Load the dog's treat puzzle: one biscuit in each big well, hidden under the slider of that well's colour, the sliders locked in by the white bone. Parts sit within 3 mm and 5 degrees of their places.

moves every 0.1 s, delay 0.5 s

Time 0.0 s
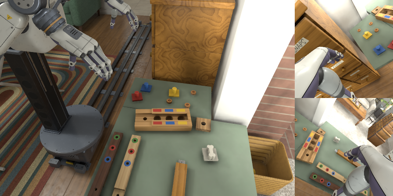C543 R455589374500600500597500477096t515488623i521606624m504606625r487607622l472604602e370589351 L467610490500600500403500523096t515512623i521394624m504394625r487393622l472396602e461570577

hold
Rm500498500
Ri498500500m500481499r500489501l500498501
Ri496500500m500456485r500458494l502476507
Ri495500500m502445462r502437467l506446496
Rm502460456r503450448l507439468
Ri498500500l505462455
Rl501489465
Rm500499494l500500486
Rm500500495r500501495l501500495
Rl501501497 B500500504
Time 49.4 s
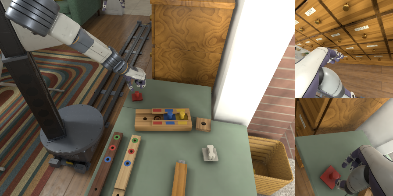C543 R483658434500600500592499539018t515524625i515570625m506544574r490540566l478540559e428549379 L447610558500600500408500461096t515512623i521394624m504394625r487393622l472396602e391570625

R500509499
R500517499
R500520499
R500516499t500507500i500494500
R500510500499500500500t500504500i500495500
Rt500508498i501493498m500500499r500500499
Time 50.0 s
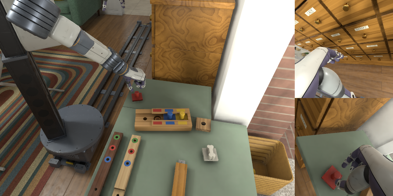C543 R483658435500600500592499539018t515524625i515570625m506544574r490540566l478540559e427550379 L447610558500600500408500461096t515512623i521394624m504394625r487393622l472396602e391570625

Rt500505500i501494500m500499500r500500501
R500500500i500496500
Rt500498500i500502500m500500501r500500501
Rt500503498i500498498m500500499r500501499
Rt501508497i501493497m500500497r500500497l501500497
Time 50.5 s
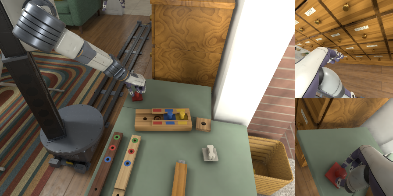C543 R483666434500600500592500539011t515528625i515565626m506544574r490540566l478540559e429558376 L447610558500600500408500461096t515512623i521394624m504394625r487393622l472396602e391570625

Rt501512497i501489497
Rt501510498m500500497r500500497
R501492499m500500497r500500497l500500498
R501480497m500500497r500500497l500500498
R504470486499502500500m500500497r500500497l500501498
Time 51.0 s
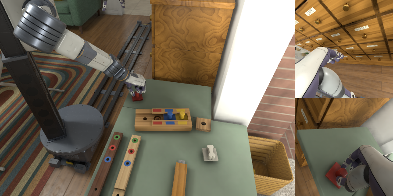C543 R483666434500600500592500539006t515531624i516562624m506543574r490540566l478540559e429558376 L447610558500600500408500461096t515512623i521394624m504394625r487393622l472396602e391570625

R507469470497505500500m500500497r500500497l501501498
R511475453495507500500
R514487442494509500500m500500497r500501498l500501498
R515497440494509500500
R514503444495508499500
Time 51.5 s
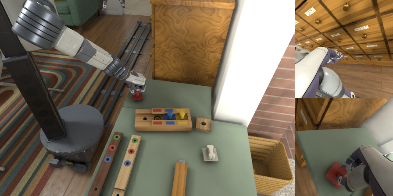C543 R483661433500600500592500539005t515533624i516561624m506543569r490540561l479540555e427550378 L447610558500600500408500461096t515512623i521394624m504394625r487393622l472396602e391570625

R511505455496506499500m500501498r500501499l500501499
R507508467497503500500
R504507479498502500500
R502505491r499501499
R501501498
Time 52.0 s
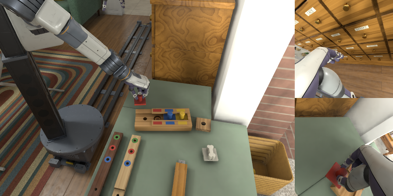C543 R488653411500600492596503528005t515533624i516561624m506544565r490541558l479541552e422539382 L447610558500600500408500461096t515512623i521394624m504394625r487393622l472396602e391570625

hold
hold
hold
R500504500
R500507501
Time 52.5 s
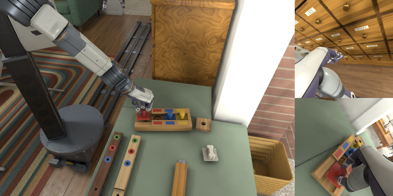C543 R491656395500599488598503522005t515533624i516561624m506545563r490542557l478542551e421542380 L447610558500600500408500461096t515512623i521394624m504394625r487393622l472396602e391570625

R500507501
R500504502
R500503500503501500500
R500503498506501500500
R500504496509500500500
R500504496508499500500t500507498i501493498
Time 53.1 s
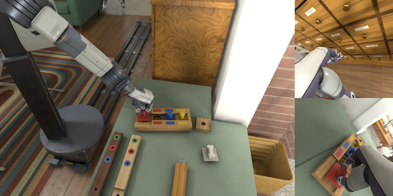C543 R491658396500599488598503522005t515533624i516561624m506545563r490542556l478542551e422544379 L447610558500600500408500461096t515512623i521394624m504394625r487393622l472396602e391570625

R500503497505500500500t500502499i500498499
R500501499502500500500t500499500i500501500
Rt500498500i500502500
hold
hold
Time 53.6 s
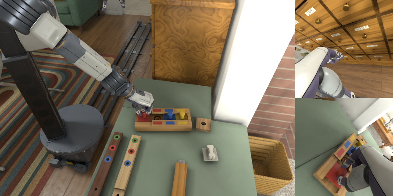C543 R491660395500600496598501521005t515533624i516561624m506545563r490542556l478542551e419547376 L447610558500600500408500461096t515512623i521394624m504394625r487393622l472396602e391570625

hold
hold
hold
R504500501
R508500502
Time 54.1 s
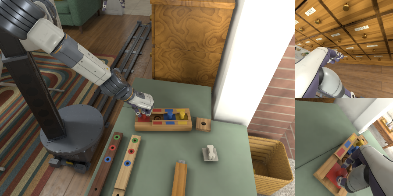C543 R491660395500600499598500522008t515530624i515563625m506545563r490542556l478542551e418548376 L447610558500600500408500461096t515512623i521394624m504394625r487393622l472396602e391570625

R515500503
R521500503i500499500
R525500502
R525500501t500499500m500500501
R521500500
R516500500m500500502r500499501l500499501
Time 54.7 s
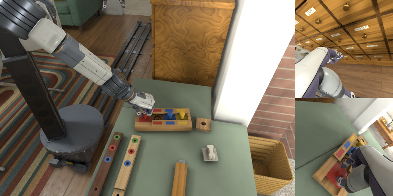C543 R493660395500600499598500521009t515530624i515564625m506545563r490542556l478542551e420548376 L447610558500600500408500461096t515512623i521394624m504394625r487393622l472396602e391570625

R509500500r500499502
hold
Rl500500501
hold
hold
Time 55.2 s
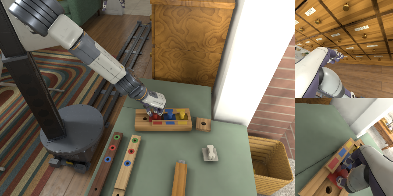C543 R505660396500600499598501522009t515529624i516563625m506544564r490542556l478542551e431549381 L447610558500600500408500461096t515512623i521394624m504394625r487393622l472396602e391570625

R499499500t501494500i500506500m500500502r500500502l501500502
R498496500t500494500i499507500m500501504r500500504l501498503
R498491500m500499506l501498503
R499488500i500503501m500499505r500500503l500500503
R500491500m500500502r500500502l500500502
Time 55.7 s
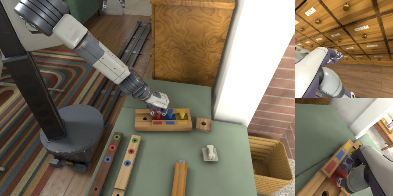C543 R506660396500600499598500521010t515529624i516563625m506544565r490541558l478542553e432549381 L447610558500600500408500461096t515512623i521394624m504394625r487393622l472396602e391570625

Rm500500502r500500502l500500502
Rm500500502r500500502
Rr500500502
Rm500500502l501500501e498502497
Rr500499501
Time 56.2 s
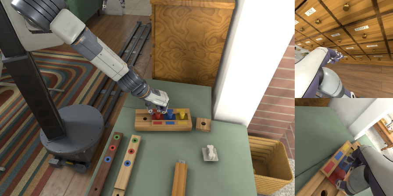C543 R506656396500600499598500521019t515523624i515571625m506543571r490541563l478540557e431546382 L447610558500600500408500461096t515512623i521394624m504394625r487393622l472396602e391570625

Rl500499501e497503497
Rl500499501e497503497
Re497503497
Re496503496
R500499500t500502501i499496500e495504494
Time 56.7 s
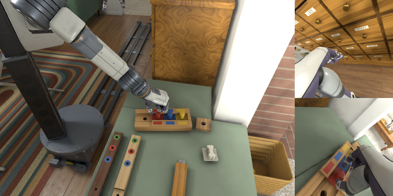C543 R506656396500600499598500522019t515523624i515571626m507543574r490541566l479540559e431545383 L447610558500600500408500461096t515512623i521394624m504394625r487393622l472396602e391570625

R503494497502500501500t500502500i500496499e490506491
R508487492504501501500i500497500e485510487
R518485480506502502500t500503499i500496499
R527489471508503502500t500501500i499500500
R535496468508504502500t500503500i500497499
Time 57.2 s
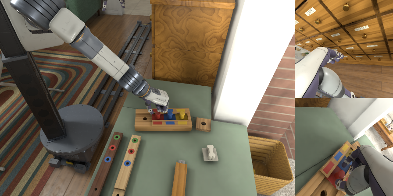C543 R506656396500600499598500522018t515523624i515570626m507543574r490540566l479539560e430546382 L447610558500600500408500461096t515512623i521394624m504394625r487393622l472396602e391570625

R539499466506505501500t500500501i500501500
R537500467502506500500
R534500470498506499500t500499500e512540497
R530500475496506499500e506548496
R523500479494505499500
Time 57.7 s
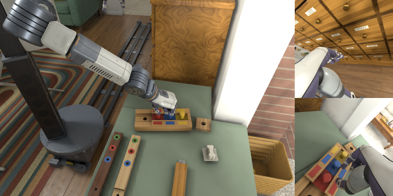C543 R514651388498600509598500519014t515526624i515566625m507543574r490540566l479539560e425554376 L447610558500600500408500461096t515512623i521394624m504394625r487393622l472396602e391570625

R517500482493504499500e498557499
R515499485492503499500e501553504
R517499487492503499500
R518498487491503499500
R523500482489504499500e522526519
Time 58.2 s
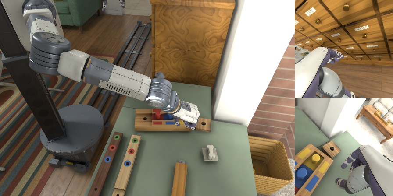C543 R531651372498600509600501509014t515526624i515567625m507544574r490540566l479539560e430580373 L447610558500600500408500461096t515512623i521394624m504394625r487393622l472396602e391570625

R528501477486505499500e531526527
R530506477485504499500e536521531
R528510479486503500500e535510533
R521512484487502500500e527506527
R514512489489502500500
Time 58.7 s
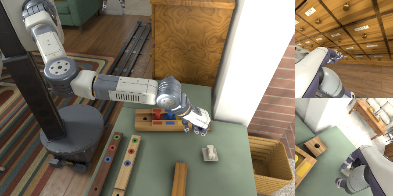C543 R538651365499600497600501504014t515526624i515567625m507544574r490540566l479539560e433597376 L447610558500600500408500461096t515512623i521394624m504394625r487393622l472396602e391570625

R507510493492501499500
R503505497496500499500
hold
hold
R501507500
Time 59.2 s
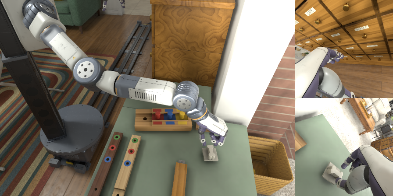C543 R551655354498597476600501497014t515526624i515567625m507544574r490540566l479539560e449606390 L447610558500600500408500461096t515512623i521394624m504394625r487393622l472396602e391570625

R502515500
R501518501
R501514500t500505500i500497500
R500508500
R500504500i500497500
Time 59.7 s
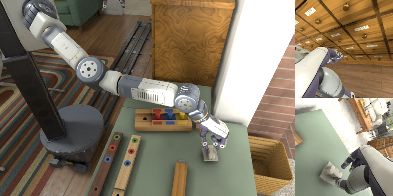C543 R552658353499596471600500497014t515526624i515567625m507544574r490540566l479539560e452607393 L447610558500600500408500461096t515512623i521394624m504394625r487393622l472396602e391570625

Rt500504500i500496500
hold
Rt500504500i500496500
Rt500504500i501496500
Rt500502500i501496500
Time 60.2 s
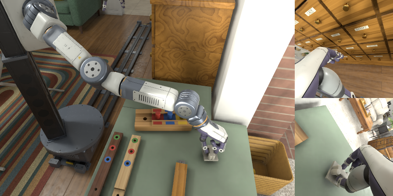C543 R553664353499596471600500497008t515531624i515564625m507544574r490540566l479539560e453608395 L447610558500600500408500461096t515512623i521394624m504394625r487393622l472396602e391570625

Rt500503499i500497499
R500499500t501507497i501493497m500500498r500501498l500501498
R499493500t501511496i501490496m500500497r500500497l501500497
R498483501m500500497r500500497l501501497
R495470503m500500497r500500497l501501497
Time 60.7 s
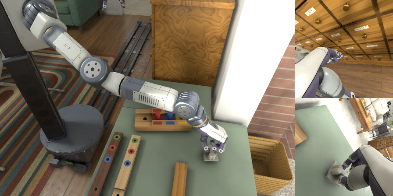C543 R553664353499596471600500497003t515534625i516560626m507544574r490540566l479539560e453608395 L447610558500600500408500461096t515512623i521394624m504394625r487393622l472396602e391570625

R491459507m500500497r500500497
R486462509m500500497r500500497l500500498
R484476512m500500497r500500497l500500498
R485491513e482509489
R486496512t501510497m500500497r500501497l500501498e485525499
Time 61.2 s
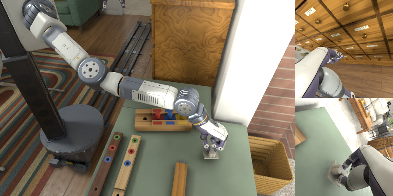C543 R552660353499596471600500497002t515535624i516559625m507544571r490540563l479540557e452608394 L447610558500600500408500461096t515512623i521394624m504394625r487393622l472396602e391570625

R484497509e487529502
R483495509m500500497l500501498e487524501
R477496515500499500500e483530504
R466498524m500501498r500501499e476543509
R455500530e470551514
